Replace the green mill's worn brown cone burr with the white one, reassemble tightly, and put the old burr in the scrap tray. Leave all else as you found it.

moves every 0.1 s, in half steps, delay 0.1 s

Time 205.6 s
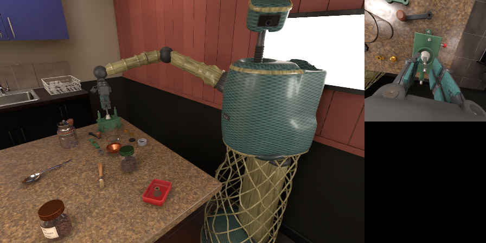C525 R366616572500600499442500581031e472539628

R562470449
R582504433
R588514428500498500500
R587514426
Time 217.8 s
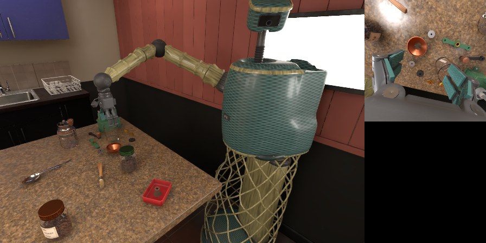C525 R397622498500600500433500574099e458530595

R513558474
R507562484
R504566492
R500564497
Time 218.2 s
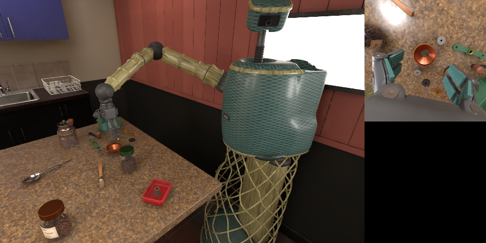C525 R400636493500600500433500574099e454535591

R500556500
R500544500
R502524499
hold
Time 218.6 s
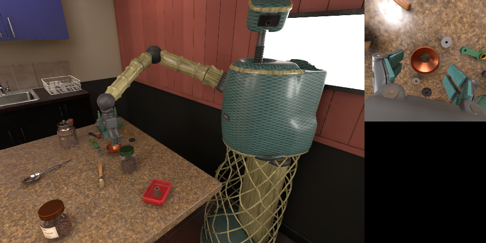C525 R400647493500600500433500574099e452539589

hold
hold
hold
hold
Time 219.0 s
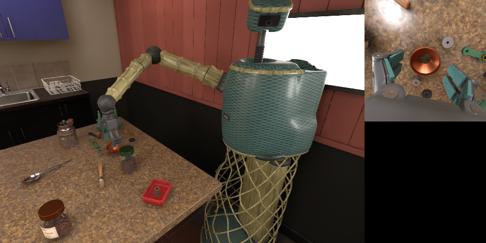C525 R400647493500600499433500574099e452539589

R500518500
R502534499
R502538499
R499532498
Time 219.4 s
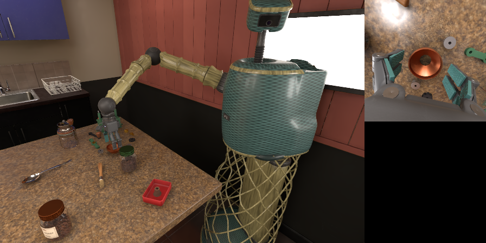C525 R400652492500600499433501574099e451541588

R500520500
hold
hold
R502498499500500500460
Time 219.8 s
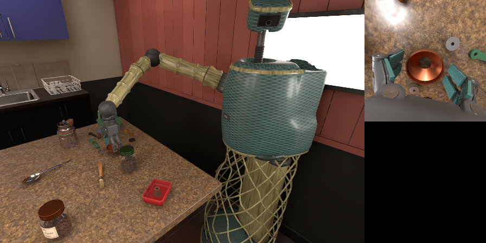C525 R400655492500600499433500574099e451543588

R502498499500500500460
R500498500500500500460
R500500500501500502460
R502500499501500502490
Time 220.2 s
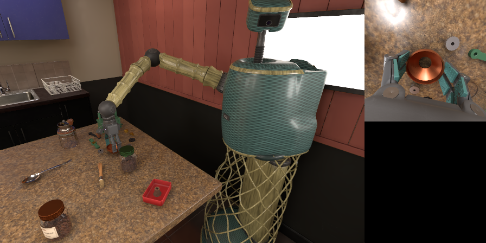C525 R400655493500600500433500574080e451543588

R502500499500500500490
R502500499500500500490
R500500500
hold
hold
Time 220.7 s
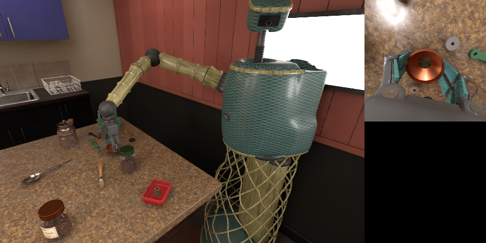C525 R400655492500600500433500574080e451542588

hold
R502478499
R502454499
R502424499
R502408499
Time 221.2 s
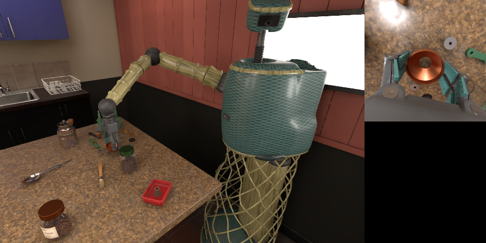C525 R400649493499600500433500574080e453538589

R502394499
R500392503
R494392515
R487400531
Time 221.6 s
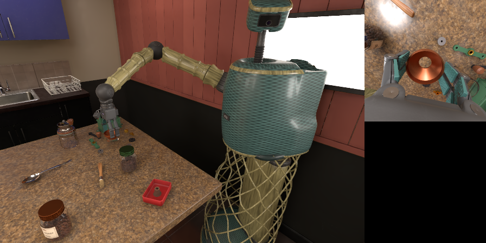C525 R400626493499600500433500574080e458529593

R477420557
R466442579
R461466594e521514560
R457482599e520520559
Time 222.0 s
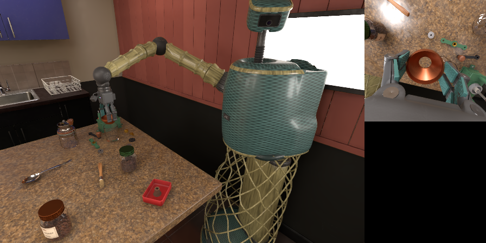C525 R394610507499600500433500574080e463527605

R458490601
R459488598
R459486598
R459486598
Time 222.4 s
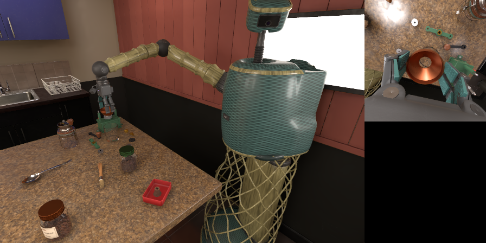C525 R384608529500600499433500574080e468531616

R458488601
R458488601
R459486598
R460486597
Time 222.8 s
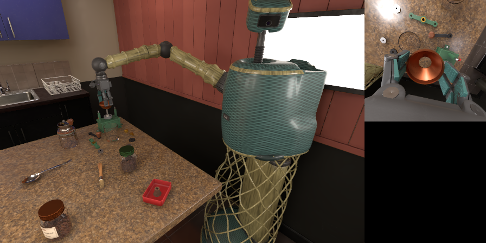C525 R375605551500600499433500574080e471534624

R462490593
R466494585
R476512559
R487526531
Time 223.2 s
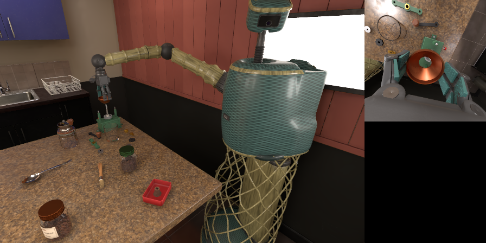C525 R366604570500600499433500574080e473537628

R496520508
hold
R503496495500500500500
R503496497
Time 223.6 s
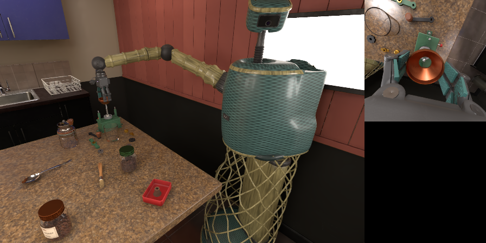C525 R365608573500600500433500574080e472538628

R502502499
R502522499
R502542499
R502556499
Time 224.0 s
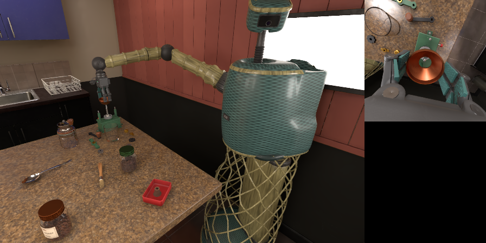C525 R365611573500600500433500574080e472540628

R500562497
R502562499
R502554499
R502540499
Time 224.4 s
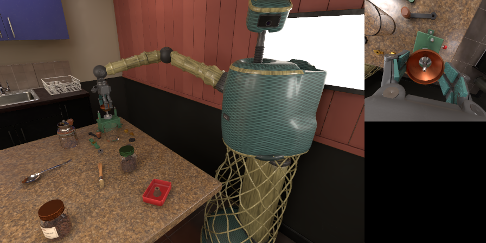C525 R365624572500600500433500574080e470544628

R503532500
R502526499
R502522499
R502512499
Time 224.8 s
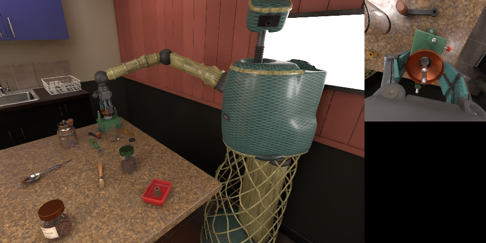C525 R365631572500600500433500574080e469547628

R502504499
hold
hold
R502502499
R502502499502500499513
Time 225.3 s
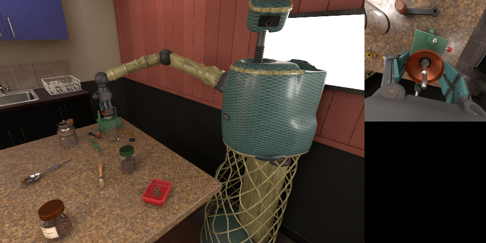C525 R365632572500600499433500574080e469547628

hold
hold
R502496499
R502492499
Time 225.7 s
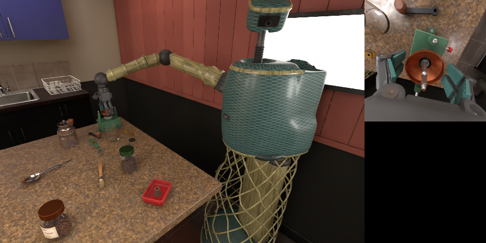C525 R365632572500600500433500574093e469547628

R502474499
R502452499
R502426499
R502408493
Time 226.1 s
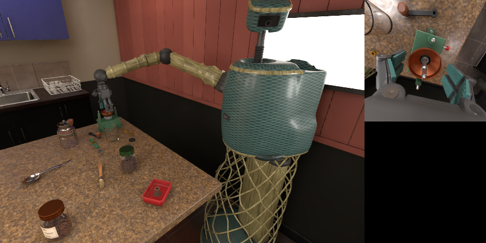C525 R365623573500600500433500574093e470543628

R500410472
R497426446500494500460
R491452417500458500460
R491472397500418500460
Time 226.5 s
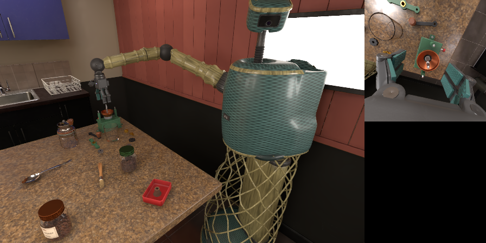C525 R365607562500600500424500565080e469537622

R492484388500400500468
R493484390501398502500
R493484390501398502500
R493486390500398500500
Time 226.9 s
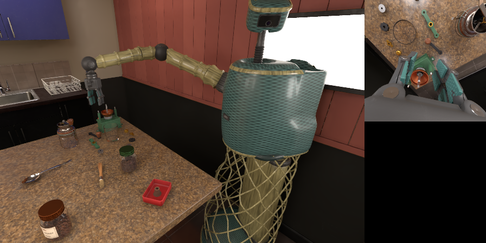C525 R363604539500600501400500495049e461536608

R493496393498398501500
R493510403498404501500
R496510444500436500500
R498506478500470500500
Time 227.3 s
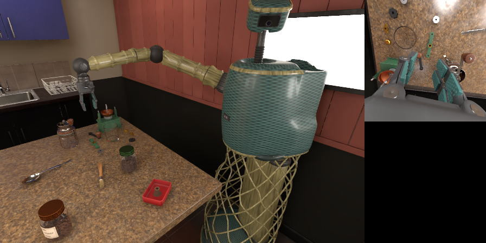C525 R361605520500600500423501436049e455539596

R500520484
R500542472
R499558470
R496566480
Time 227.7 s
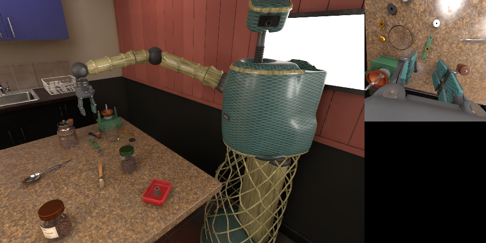C525 R361613515500600500426500433049e453542593

R501566494
R503566500
R503566500
R500568497
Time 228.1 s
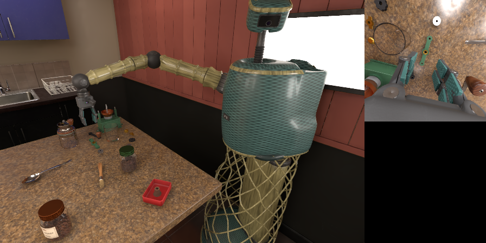C525 R361627514500600500426500433049e451548592

R500568497
R502566499
R501566502
R500564500
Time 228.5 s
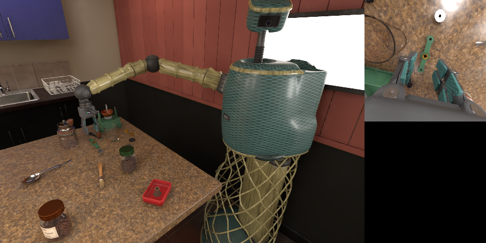C525 R361642514500600500426500433049e449555591

R502554499
R503540497
R502522499
hold
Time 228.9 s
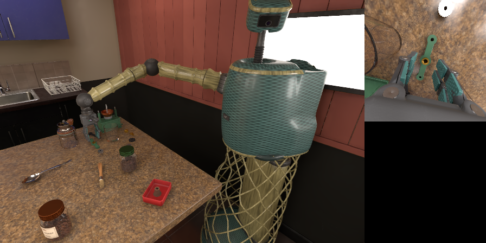C525 R361652514500600500426500433049e448559590

hold
R502498499
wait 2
R502516499
R502534499
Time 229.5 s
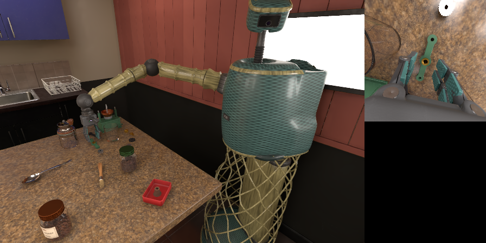C525 R361652514500600500426500433049e448560590

R500540497
R500532497
R502516499
hold
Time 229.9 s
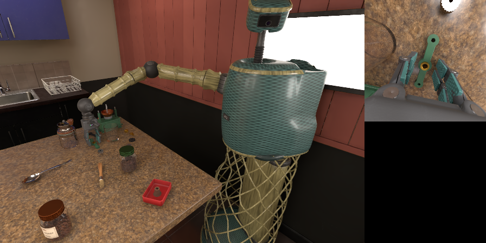C525 R361659514500600500426500433049e447563589

hold
R502500499500498500460
R500500500500498500460
R500500500500500500460
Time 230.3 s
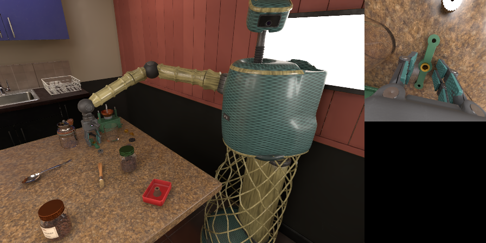C525 R361660514500600500426500432035e447563589

R502500499500502500490
R502498499500500500490
R502498499501500502490
hold
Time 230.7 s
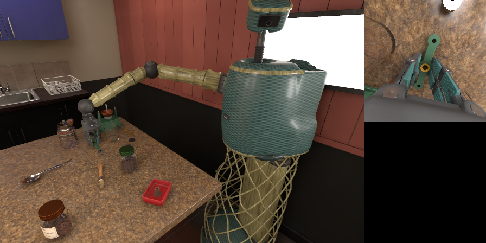C525 R361659514500600500426500432029e447563589

R502498499500500500500
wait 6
R502498499
hold
hold
R502478499
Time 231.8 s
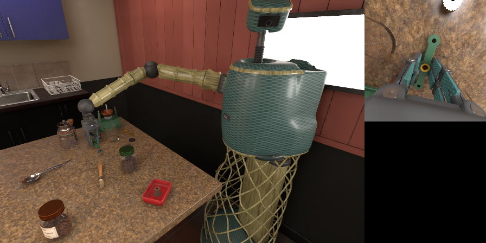C525 R361659514500600500426500433029e447563589

R502456499
R502430499
R502414499
R502398499
